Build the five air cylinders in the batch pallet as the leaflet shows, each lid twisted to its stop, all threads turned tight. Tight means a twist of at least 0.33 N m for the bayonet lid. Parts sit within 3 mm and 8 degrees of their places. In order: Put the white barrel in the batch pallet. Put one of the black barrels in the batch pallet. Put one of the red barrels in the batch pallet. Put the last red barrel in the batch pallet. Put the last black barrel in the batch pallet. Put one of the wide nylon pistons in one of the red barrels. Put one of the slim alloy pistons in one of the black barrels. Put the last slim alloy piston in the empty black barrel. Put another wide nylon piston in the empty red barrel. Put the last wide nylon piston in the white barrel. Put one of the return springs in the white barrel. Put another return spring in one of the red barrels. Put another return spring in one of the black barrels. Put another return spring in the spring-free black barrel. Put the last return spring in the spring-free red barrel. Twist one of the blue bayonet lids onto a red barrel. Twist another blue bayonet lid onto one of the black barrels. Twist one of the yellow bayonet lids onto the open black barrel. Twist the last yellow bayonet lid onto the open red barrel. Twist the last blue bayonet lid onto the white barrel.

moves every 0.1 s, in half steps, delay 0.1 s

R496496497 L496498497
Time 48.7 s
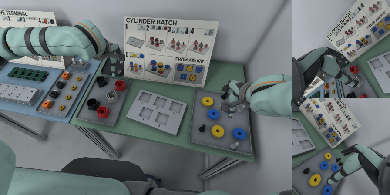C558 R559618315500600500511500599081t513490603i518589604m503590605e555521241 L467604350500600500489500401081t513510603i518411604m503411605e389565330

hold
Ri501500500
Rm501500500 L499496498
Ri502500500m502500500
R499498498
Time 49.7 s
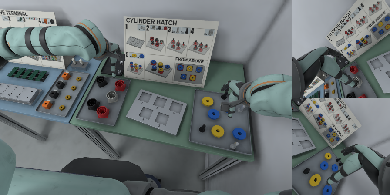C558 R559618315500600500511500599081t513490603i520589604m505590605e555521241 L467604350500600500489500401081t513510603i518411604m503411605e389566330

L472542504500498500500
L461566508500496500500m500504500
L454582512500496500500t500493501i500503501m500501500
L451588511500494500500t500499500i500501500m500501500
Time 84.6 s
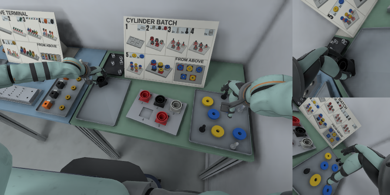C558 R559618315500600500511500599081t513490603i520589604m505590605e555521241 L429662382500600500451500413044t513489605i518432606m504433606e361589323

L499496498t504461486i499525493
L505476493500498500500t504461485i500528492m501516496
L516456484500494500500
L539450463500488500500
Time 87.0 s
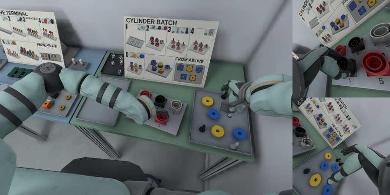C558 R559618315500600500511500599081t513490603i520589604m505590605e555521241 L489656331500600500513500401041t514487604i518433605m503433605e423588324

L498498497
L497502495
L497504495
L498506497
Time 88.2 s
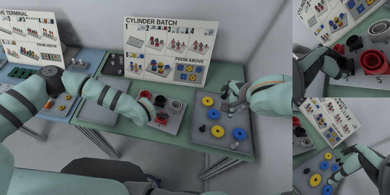C558 R559618315500600500511500599081t513490603i520589604m505590605e555521241 L489659331500600500513500401041t515486604i517433605m503433605e423591323

L497508499t501461485m502516496
hold
L496506497500496500500
L494504497500492500500
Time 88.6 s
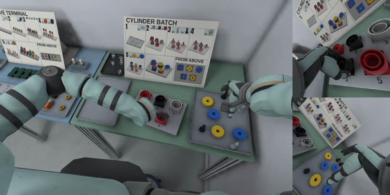C558 R559618315500600500511500599081t513490603i520589604m505590605e555521241 L489660331500600500513500401041t513486604i517433605m503433606e423591323

L494504494500492500500
L496504493501498502500
L498504492501504502500
L500504491500510500500
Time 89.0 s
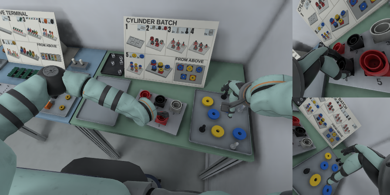C558 R559618315500600500511500599081t513490603i520589604m505590605e555521241 L489660331500600500517500401041t513486604i518433605m504432606e423591323

L501504493500512500500
L502504495500510500500
L501504497500506500500
L499504498
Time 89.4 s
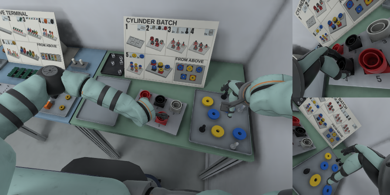C558 R559618315500600500511500599081t513490603i520589604m505590605e555521241 L489660331500600500510500401041t513486604i518432605m504432606e422591323

L497504499501498502500
L496504500501492502500
L496504497
hold
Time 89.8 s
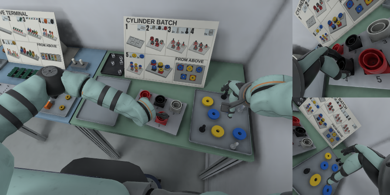C558 R559618315500600500511500599081t513490603i520589604m505590605e555521241 L489660331500600500513500401041t513486604i518433605m504432606e423591323

L495504496
hold
hold
L498500497
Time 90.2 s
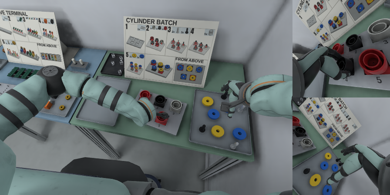C558 R559618315500600500511500599081t513490603i520589604m505590605e555521241 L489660331500600500513500401041t513486604i518433605m504432606e423591323

L498498497
L496492497
L495488496m501518494
L498486497
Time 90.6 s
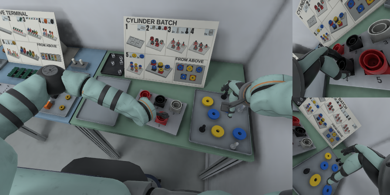C558 R559618315500600500511500599081t513490603i520589604m505590605e555521241 L489658331500600500513500401041t513486604i518433605m504432606e423590324

L498486497
hold
L497494499
hold
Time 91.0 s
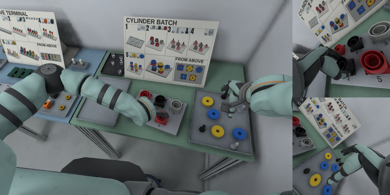C558 R559618315500600500511500599081t513490603i520589604m505590605e555521241 L489657331500600500513500401041t513486604i518433605m504433606e423589324

hold
hold
L499498498
L501500497500498500500
L503502496500496500500
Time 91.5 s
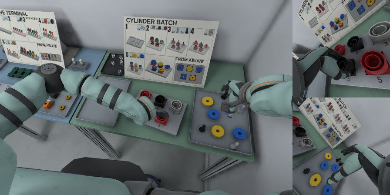C558 R559618315500600500511500599081t513490603i520589604m505590605e555521241 L489657331500600500513500401041t513486604i518433605m504433606e423589323

L501504497
L499506498
L499506498
L498504497
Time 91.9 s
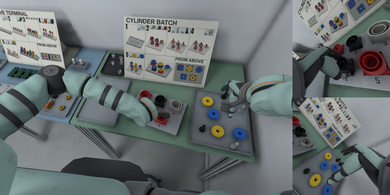C558 R559618315500600500511500599081t513490603i520589604m505590605e555521241 L490659331500600500515500401041t513486604i518433605m504433606e424590323

L496506497
L498506497
L498506497
Lt505461485
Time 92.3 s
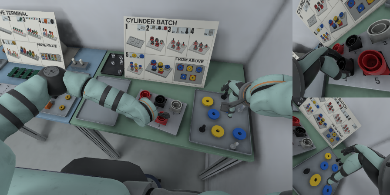C558 R559618315500600500511500599081t513490603i520589604m505590605e555521241 L490659331500600500514500401041t512486604i518433605m504432606e424591323

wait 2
L499504498
L498504501502498499500
L497504499502494499500
L495504498500492500500
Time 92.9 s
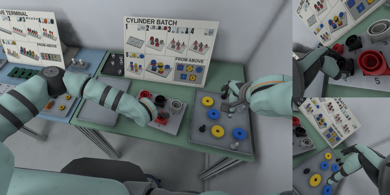C558 R559618315500600500511500599081t513490603i520589604m505590605e555521241 L489660331501600500516500401041t512486604i518433605m504432606e424591323

L496504497501494502500
L497504495
L499504494502504499500
L501504493502510499500
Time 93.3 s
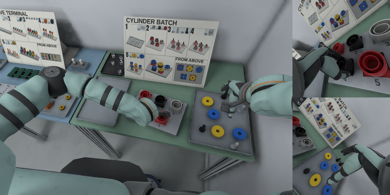C558 R559618315500600500511500599081t513490603i520589604m505590605e555521241 L489660331500600500519500402041t512486604i518433605m504432606e425591323

L501504493501510502500
L502504495501510502500
L503504496
L502504499
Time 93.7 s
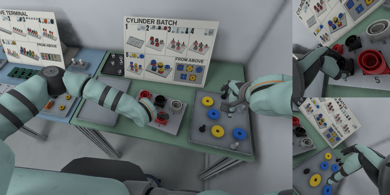C558 R558618315500600500511500599081t513490603i520589604m505590605e555521241 L490660331500600500511500401041t513486604i518433605m504432606e423591323

L500504500500496500500
L498504501500492500500
L497504499
L498504497
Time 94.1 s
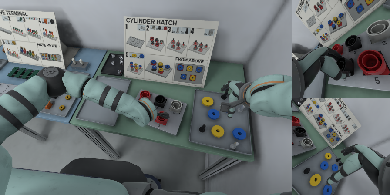C558 R559618315500600500511500599081t513490603i520589604m505590605e555521241 L490660331500600500514500401041t512486604i518433605m504432605e424591323

hold
Lt507461485i499527493m500518494
hold
hold
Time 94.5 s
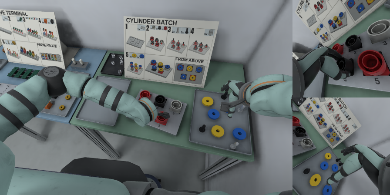C558 R559618315500600500511500599081t513490603i520589604m505590605e555521241 L490660331500600500514500401041t512486604i518433605m503433605e424591323

Rt500505501i500492501m500494500 L498502497t503479496i499514498m501509498
Rt500511501i500486501m500489500 Lt499500500i500501500m501500500
Rt500511501i500487501m500488500 Lt499501500i500499500m501499500
Rt500512500i500489500m500488500 Lt500501500i500499500m500499500
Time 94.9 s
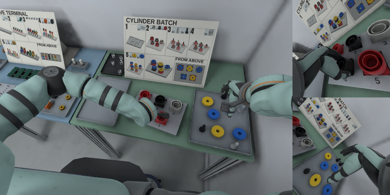C558 R559618315500600500511500599071t513497605i520578606m505582605e555521241 L490660331500600500514500401044t513488604i518432605m503431606e424591323

Rt500511500i500489500m500488500 L498500497t500501500i500498500m500498500
Rt500512500i500490500m500488500 L498494497t500502500i500498500m500498500
Rt500512500i500496500m500489500 L496472497t500509500i500492500m500492500
Rt500504500i500495500m500495500 L494450501t500513500i500486500m500487500
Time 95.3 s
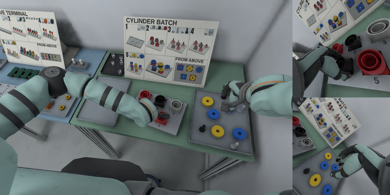C558 R559618315500600500511500599047t513509605i520567606m505569605e555521241 L490660331500600500514500401048t512490604i518429605m503429606e424591323

Rt500503500m500496500 L477430508500502500500t500514500i500485500m500485500
Ri500498500 L459420516500504500500i500492500m500492500
Rt501513497i500494498m500493498 L438428525500506500500i500499500m500498499
Rt500501500i500499500m500499500 L423442531500506500500i500503500m500502499e415468524
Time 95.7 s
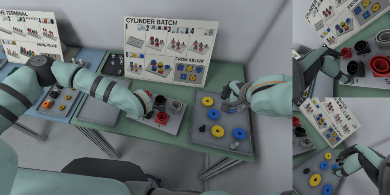C558 R559618315500600500511500599035t513515605i520562606m505562605e555521241 L484644333501600501512500401079t512505604i518413605m503414606e414578328

Rt499500500 L415456536498506501500e408482519
Rt499496501 L409468539499508503500m500501500e398488513
L408476540499508503500e395496505
Rm500501500 L408480540501508502500
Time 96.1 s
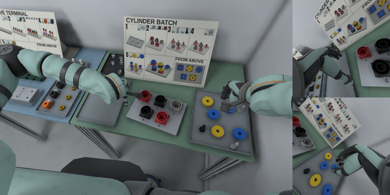C558 R559618315500600500511500599031t513518604i520561606m505561605e555521241 L467636340501600500507500400077t512506604i518417605m503416605e397575331

L408486540500508500500
L406490541500506500500
L406492541500506500500
L406494541498508501500
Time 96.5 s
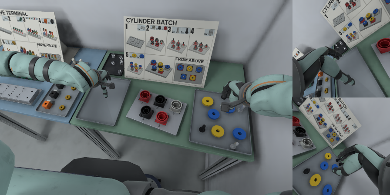C558 R559618315500600500511500599032t512517605i520562606m505562605e555521241 L444633351501600500501500400077t512506604i518416605m503417605e367576326

L408496540500506500500
L409498539501506502500
L420500533
L435502527500504500500
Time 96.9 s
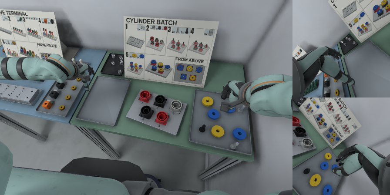C558 R558618315500600500511500599032t512517605i520562606m505562605e555521241 L424633360500600500495500400077t512506604i518416605m503417605e350576318

L453506519
L470508512
L487510505
L497510499
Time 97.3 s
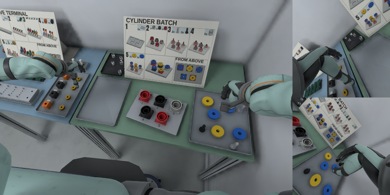C558 R558618315500600500511500599032t512517605i520562606m505562605e555521241 L415635364500600500494500400077t512506604i518416605m503417605e345577314

L499506498
hold
hold
hold
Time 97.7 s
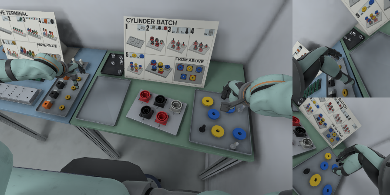C558 R558618315500600500511500599032t512517605i520562606m505562605e555521241 L415637364500600500494500400077t512506604i518416605m503417605e345578314

hold
hold
R498494497
hold
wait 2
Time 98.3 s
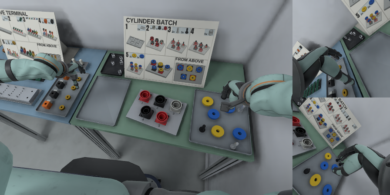C558 R558618315500600500511500599032t512517605i520562606m505562605e554521241 L415637364500600500494500400077t512506604i518416605m503417605e345578314

hold
L500496496 B501501498
L500496491500498500500 B502503496
L499498489 B502505495
L496498489502496499500 B503506494
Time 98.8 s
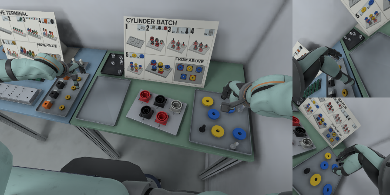C558 R558618314500600500512500599032t512517605i520562606m505562605e554521241 L416636364500600500494500400077t512506604i518416605m503417605e345578315

L494498485 B504508492
L497498483500496500500 B504509490
L496498481498494501500 B505510488
L497498479500494500500 B506511487
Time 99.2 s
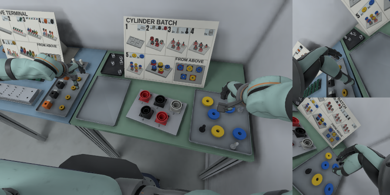C558 R557618313500600500515500599032t512517605i520562606m505562605e550521240 L415636364500600500494500400077t512506604i518416605m503417605e343577321

L498498478500496500500 B506512487
L497498476500494500500 B506513486
L496498474500494500500 B507514485
R498496497 L495496474500494500500 B507514484
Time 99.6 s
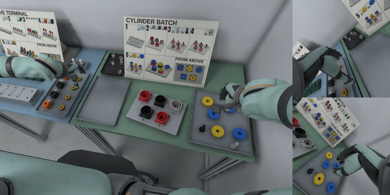C558 R555618312500600500520500598032t512517605i520562606m505562605e545521239 L415636364500600500494501400077t512506604i518416605m503417605e341577329

L498498475500494500500 B507514484
L499498474500494500500 B507514484
L499496474498494501500 B507514484
L498496474498494501500 B507514485
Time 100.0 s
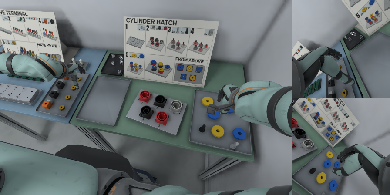C558 R553618311500600500524500597032t512517605i520562606m505562605e540521239 L415637364500600500494500400077t512506604i518416605m503417605e340577336

L496498475500494500500 B507514485
L496498475500494500500 B506513485
L497498477500494500500 B506512487
L498496478500494500500 B506511488
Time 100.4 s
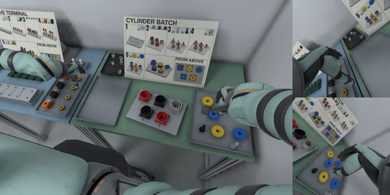C558 R550618310500600500529500596032t512517605i520562606m505562605e533521238 L415637364500600500494500400077t512506604i518416605m503417605e341577347

R500498497 L500496482 B505510489
L500498484500496500500 B504509490
L498498486500496500500 B504507491
L498496486 B503506493
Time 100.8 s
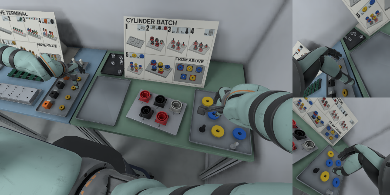C558 R549618309500600500531500595032t512517605i520562606m505562605e531521238 L415637364500600500494500400077t512506604i518416605m503417605e341576352

L499496490500498500500 B502505495
L499498493 B501503497
hold
hold
